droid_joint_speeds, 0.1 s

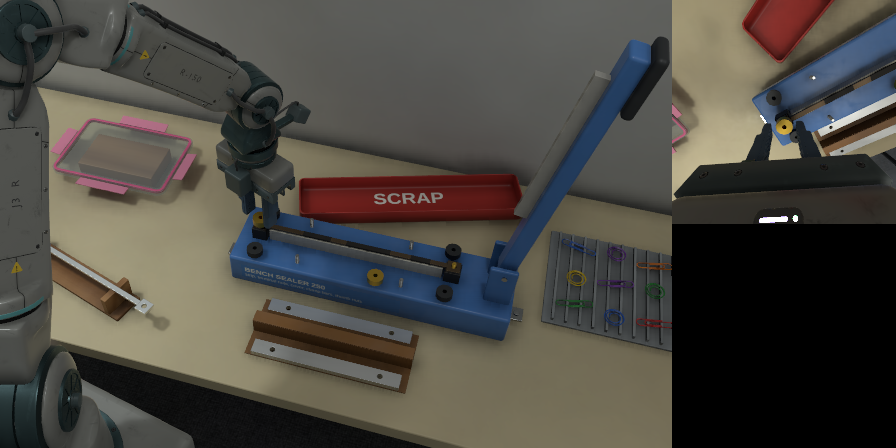R joints -27 26 -37 116 22 45 169, 501 -27 108, 1 0 -100, -22 -98 0, 34. Torso joints 496. Base. Camera -138 -466 951, 60 29 -75, 45 -89 2

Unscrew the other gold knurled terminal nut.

[-0.09, 0.08, -0.12, 0.02, 0.16, -0.02, -0.14, 0.69, -0.004, 0.000, 0.000, 0.00]
